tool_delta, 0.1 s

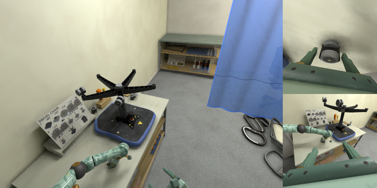R 42 686 342, -51 37 78, 74 -27 61, 81. L -270 1068 663, -49 86 12, -25 0 -97, 80. Base. Camera 1745, -3 57 82, 100 5 0

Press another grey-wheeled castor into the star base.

R500500500 L503500512500500500500 B500500500
